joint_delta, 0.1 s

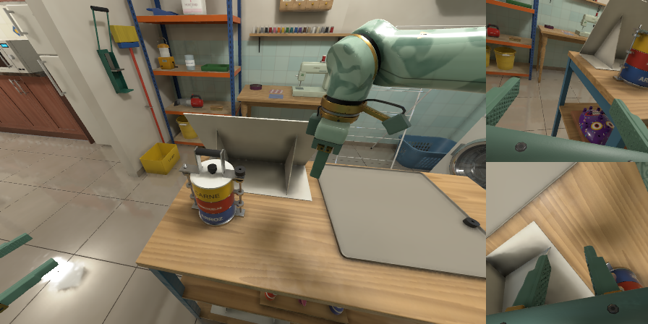R joints 134 16 -106 84 -94 104 135, 538 -53 207, 0 0 -100, -97 24 0, 42. L joints -42 4 69 118 -63 72 -107, 222 503 76, 99 -15 -7, -15 -99 -2, 110. Torso joints 201. Base. Head 18 38. Camera 211 26 446, 75 24 -62, 30 -95 0

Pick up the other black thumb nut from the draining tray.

R504568473528487497388500 L500500500501500499501500 B500500500
